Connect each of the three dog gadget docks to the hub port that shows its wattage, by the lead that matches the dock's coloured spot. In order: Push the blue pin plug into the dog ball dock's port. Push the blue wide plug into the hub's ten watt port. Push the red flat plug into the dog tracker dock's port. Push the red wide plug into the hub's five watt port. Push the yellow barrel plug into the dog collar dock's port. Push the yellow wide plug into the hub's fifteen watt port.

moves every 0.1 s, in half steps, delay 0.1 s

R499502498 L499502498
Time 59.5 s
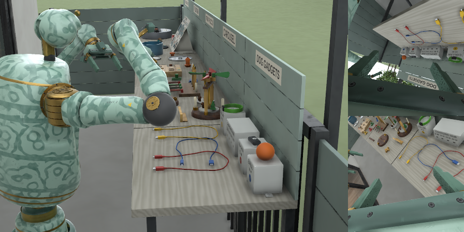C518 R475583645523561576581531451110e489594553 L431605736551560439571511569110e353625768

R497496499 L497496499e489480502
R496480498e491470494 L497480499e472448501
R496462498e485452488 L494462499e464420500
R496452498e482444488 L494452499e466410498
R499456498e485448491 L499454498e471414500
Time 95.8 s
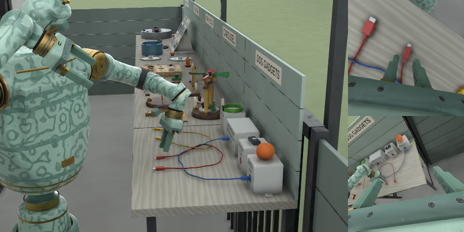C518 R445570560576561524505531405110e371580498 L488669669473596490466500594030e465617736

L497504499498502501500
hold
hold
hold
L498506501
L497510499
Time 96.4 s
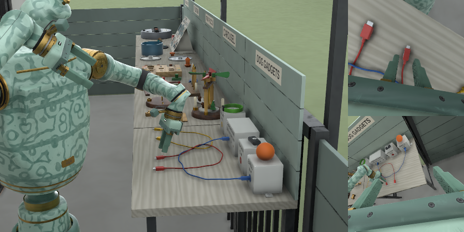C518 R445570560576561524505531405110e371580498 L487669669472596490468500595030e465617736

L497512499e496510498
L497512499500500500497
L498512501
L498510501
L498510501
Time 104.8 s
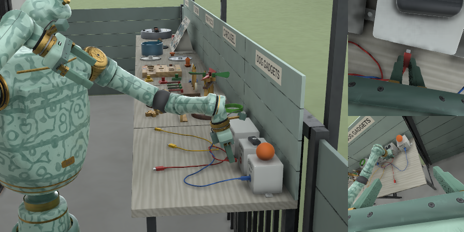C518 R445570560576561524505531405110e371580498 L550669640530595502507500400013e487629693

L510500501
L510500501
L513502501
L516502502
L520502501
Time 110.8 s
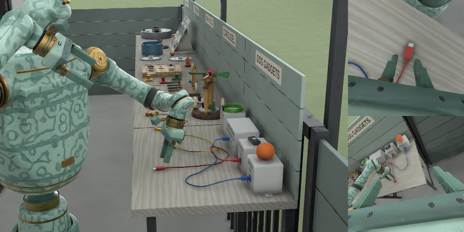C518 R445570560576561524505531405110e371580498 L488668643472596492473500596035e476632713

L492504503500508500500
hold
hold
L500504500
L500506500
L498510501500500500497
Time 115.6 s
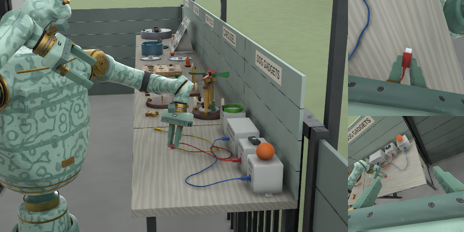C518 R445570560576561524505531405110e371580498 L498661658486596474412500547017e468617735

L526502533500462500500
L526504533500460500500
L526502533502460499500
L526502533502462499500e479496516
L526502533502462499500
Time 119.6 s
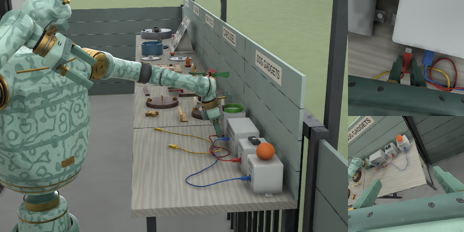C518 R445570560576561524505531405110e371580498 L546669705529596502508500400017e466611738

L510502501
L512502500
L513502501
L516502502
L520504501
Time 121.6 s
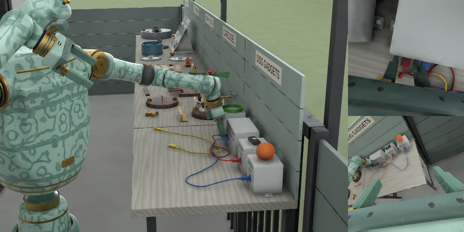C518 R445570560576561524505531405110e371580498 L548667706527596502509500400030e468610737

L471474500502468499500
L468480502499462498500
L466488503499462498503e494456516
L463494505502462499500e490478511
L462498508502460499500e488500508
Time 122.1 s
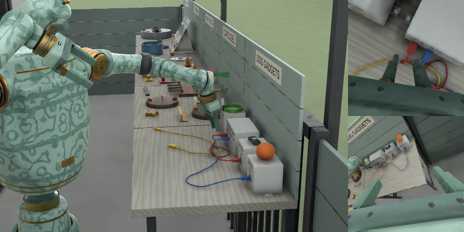C518 R445570560576561524505531405110e371580498 L540662706526596510538499408033e466600741

L463500512500460500500
L461502513500460500500
L463500512502460499500
L463498512502460499500
L463498512502460499500
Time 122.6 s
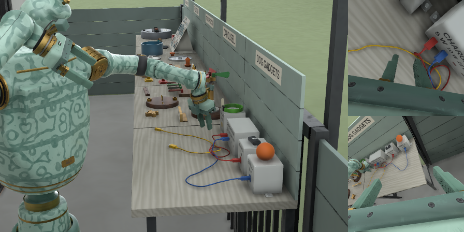C518 R445570560576561524505531405110e371580498 L530661709521596520569499428033e461604744

L463498512503460501500
L463498512503460501500
L462496511502462499500
L463496512502462499500
L467496512502464499500
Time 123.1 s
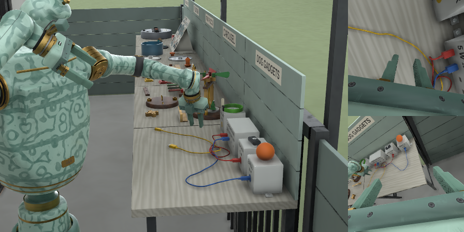C518 R445570560576561524505531405110e371580498 L520659712513595527591499457033e458605745

L475498509501472502500
L483500504501482502500
L492500503
hold
hold
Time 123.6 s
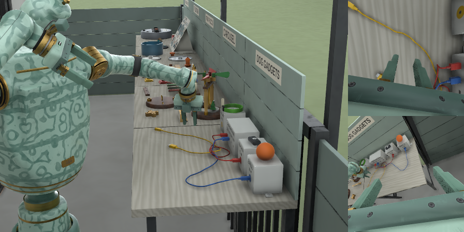C518 R445570560576561524505531405110e371580498 L515659714508595529597500475033e457604746

hold
B499499495
B497497481
B493495463
B491494451
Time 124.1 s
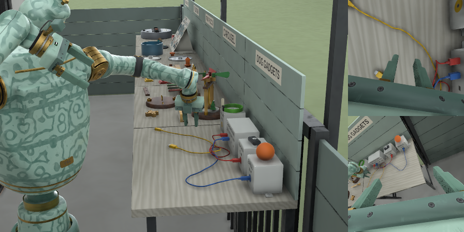C518 R439570557577561520500531405110e362580498 L518659706509595529595500469033e461604741

B491493450
B493494460
B496497478
hold
hold
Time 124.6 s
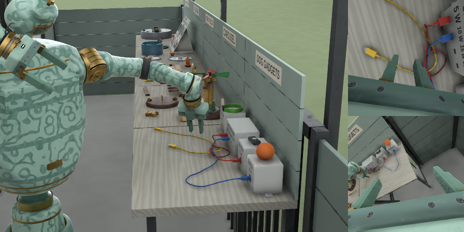C518 R425570549579560511489531406110e342580501 L521658689513595528591500458033e469604730

hold
hold
hold
hold
L497504507500512500500
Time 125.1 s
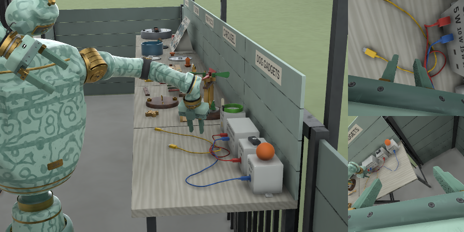C518 R426570550579561511489531406110e343580501 L521659689513595528591500459033e469604731

L493502512500524500500
L488502515500536500500
L488504518500544500500
L485506521500550500500
L485504524500554500500
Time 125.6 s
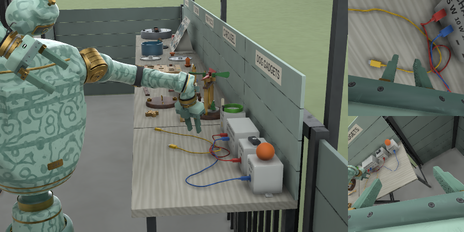C518 R426570550579561511489531406110e343580501 L518659693522595522572500430033e457616734

L483504525500558500500
L482504524500558500500e433556496
L483504525500558500500e435550492
L485504524501558502500e444540491
L485504524500558500500
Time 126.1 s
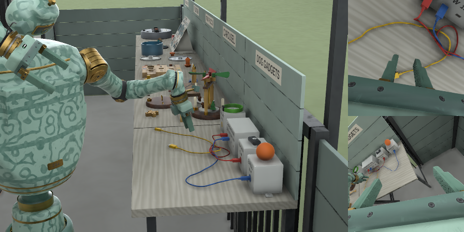C518 R426570550579561511489531406110e343580501 L513659700530595508526500404033e439630733

L485504524500558500500
L483504525500558500500
L483504525500558500500e467518490
L485504524500558500500e475516490
L485504524500558500500e482508495
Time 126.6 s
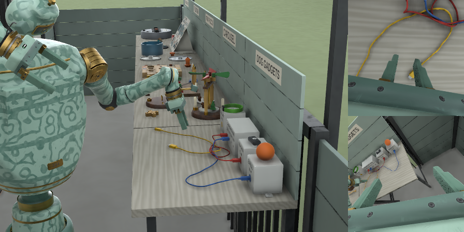C518 R426570550579561511489531406110e343580501 L509659707531595491473500404033e428637729

L485504524500558500500e486502500
L483504525500558500500e492498503
L483504525500558500500e496494505
L485504524498556501497e501490509
L485504524498556501500e505488511
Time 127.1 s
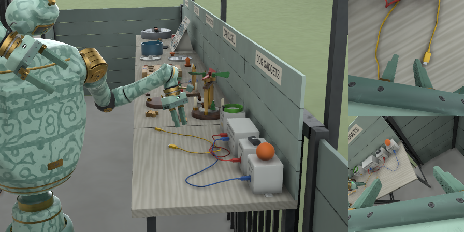C518 R426570550579560511489531406110e343580501 L505660713522595476428500431030e426637729

L483504525500558500500e508486512
L483502525500558500500e509482513
L483502525497556499500e511480514
L485502524497556499500
L485504524500558500500e509464525
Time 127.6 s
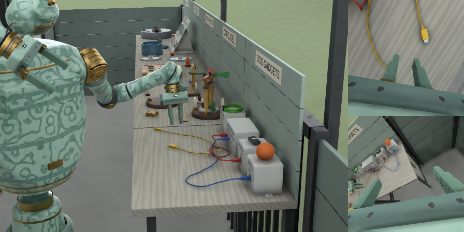C518 R426570550579561511489531406110e343580501 L500660720508594467403500477030e428634732

L483504525500558500500e508452531
L483504525500556500500e509454528
L484504527498556501500e511456524
L483504525498558501500e513460520
L483504525500558500500e515466516
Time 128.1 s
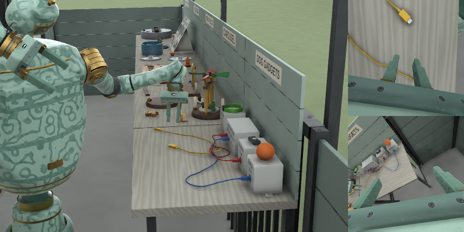C518 R426570550579560511489531406110e343580501 L496661726490594467405500530030e431623738

L483504525500556500500e513466516
L485504524498556501500
L485506524498558501500e513476508
L485508524498556501500e510478508
L485510524500556500500e505476508
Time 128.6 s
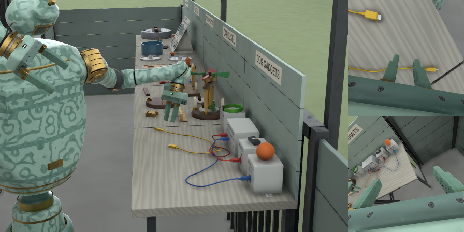C518 R426570550579561511489531406110e343580501 L492662733474594477433500575030e434617741

L485510524500556500500e504480507
L485510524500558500500e503486505
L484512523498558501500e500490504
L485512521499558503500e498490504
L485514524501558502500e494498502
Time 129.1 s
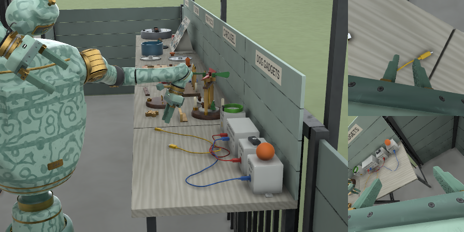C518 R426570550579561511489531406110e343580501 L488665739465594493481500598030e434614742

L485514524500556500500e488504500
L484516523498556501500e483508499
L485514521498556501500e483508499
L485514521498556501500e479514497
L487514520500556500500e475518495
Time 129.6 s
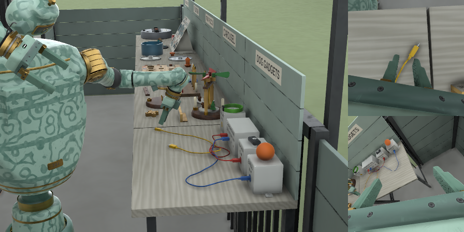C518 R426570550579561511489531406110e343580501 L484668745466593512533500594030e430618741

L488512518500546500500e476512496
L492510513500532500500
L495506508500516500500
hold
hold
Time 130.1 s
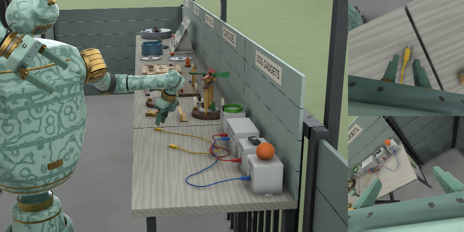C518 R426570550579561511489531406110e343580501 L482670748471593520556500583030e426621740

hold
L500504500500500500497
L501508502
L499512503
L499512503
L501512502
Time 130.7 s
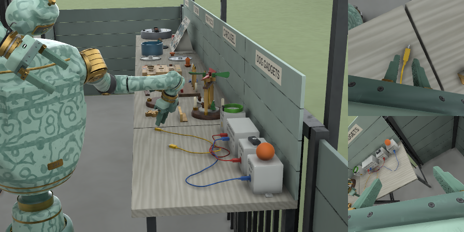C518 R426570550579561511489531406110e343580501 L482671748470593520556500583027e426623739

L501512502
L499512503500500500497
L499512503
L498512501
L497512502
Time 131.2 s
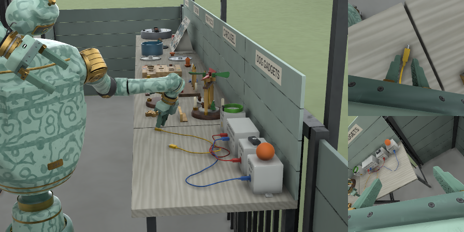C518 R426570550579561511489531406110e343580501 L482673749470593520556500583024e426626737

L497512502
L497512502
L497512502e498494504
L497512502e497488507
L497512502
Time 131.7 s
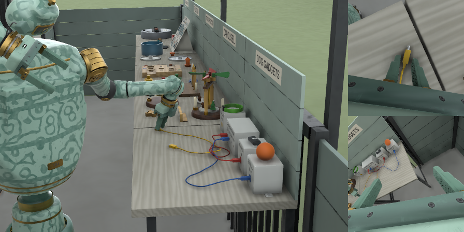C518 R426570550579561511489531406110e343580501 L481676749470593520556500583024e425626737

L496512505
L495512503
L497512502
L500502500
hold
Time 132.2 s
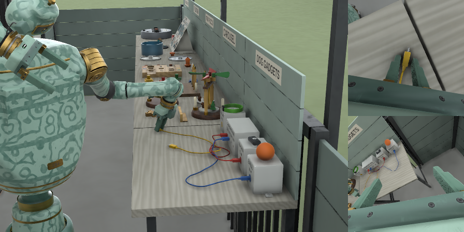C518 R426570549579560511489531406110e343580501 L481678750471593520556500583023e424627736

hold
hold
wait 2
L500502500500500500476
hold
hold
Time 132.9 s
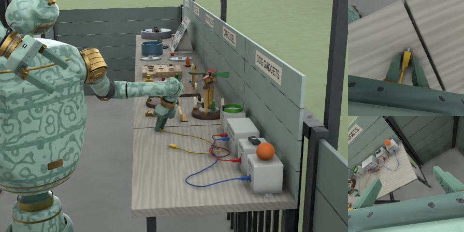C518 R426570550579561511489531406110e343580501 L481678749471593520556500583011e424627736

hold
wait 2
L501496502500494500500
L503490501500484500500
L510486501500472500500
L514484500500462500500
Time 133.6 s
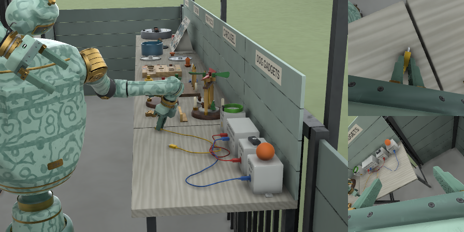C518 R426570550579561511489531406110e343580501 L481676750469593518549500587011e427623739

L517484501500456500500
L517484501500456500500
L519486500502456499500
L519488500502456499500
L519488500502454499500
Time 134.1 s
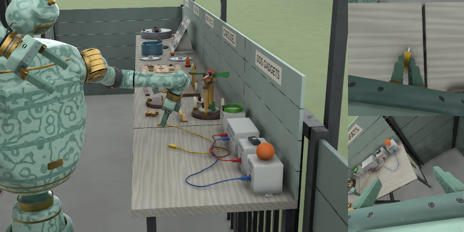C518 R426570550579560511489531406110e343580501 L486671750464593504511500599011e434614742

L519490500500454500500
L520490501500456500500
L522492500502456499500e519488500
L522494500502456499500e518494498
L522494500502456499500e514502496
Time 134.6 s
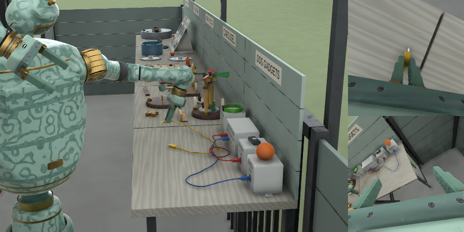C518 R426570550579561511489531406110e343580501 L491668750466593489469500595011e440609742

L520496501500456500500e514502496
L521498499500456500500
L522498500502456499500
L522498500502456499500e509506496
L522500500502456499500
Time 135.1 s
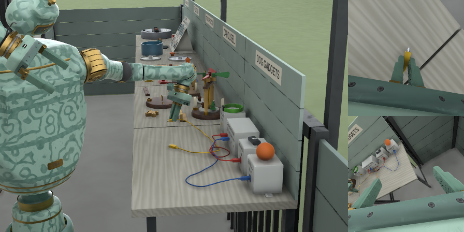C518 R426570550579561511489531406110e343580501 L497667750473593476433499575011e444610741

L523502499502454499500
L523504499500456500500
L523504502500456500500
L524502501502456499500
L524502501502456499500e497512495
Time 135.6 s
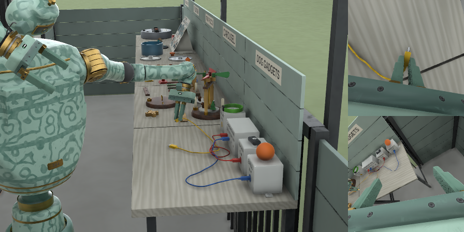C518 R426570550579561511489531406110e343580501 L504667750485593467409499541011e445610741

L522504500502456499500e497518495
L523504499502456499500e496512498
L523504499500456500500
L522504500499454498500
L523504502502454499500
